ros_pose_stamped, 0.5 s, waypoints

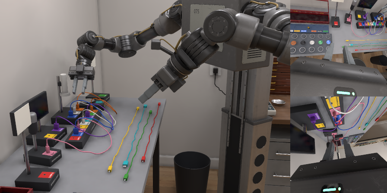R 569 -331 206, 39 62 -68, -85 53 0, 30. L 539 271 345, 46 -54 -71, -76 -65 0, 30. Base. Camera 934 1044 625, -43 -85 -31, -89 46 -2
right_pose: {position: {x: 0.5690, y: -0.3312, z: 0.2061}, orientation: {x: -0.446, y: 0.800, z: 0.193, w: 0.351}}
right_gripper: {position: 0.0297}
left_pose: {position: {x: 0.5388, y: 0.2705, z: 0.3448}, orientation: {x: 0.838, y: -0.388, z: 0.348, w: 0.160}}
left_gripper: {position: 0.0297}
base: {forward: 0.0000, left: 0.0000, turn_left: 0.000}

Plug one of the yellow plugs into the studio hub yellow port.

right_pose: {position: {x: 0.5656, y: -0.2615, z: 0.2103}, orientation: {x: -0.593, y: 0.670, z: 0.123, w: 0.429}}
right_gripper: {position: 0.0327}
